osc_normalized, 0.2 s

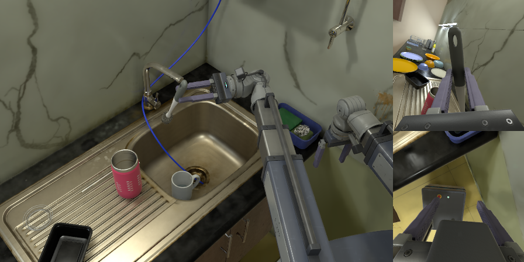R 456 -138 904, 0 0 -100, 0 -100 0, 80. L 590 316 1165, -11 99 9, 88 5 48, 24. Camera -231 481 1921, 66 -17 -74, -23 -97 2

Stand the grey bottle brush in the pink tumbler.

[0.000, 0.000, 0.000, 0.000, 0.000, 0.000, -1.00, -0.069, 0.116, 0.136, 0.131, 0.177, -0.032, 1.00]
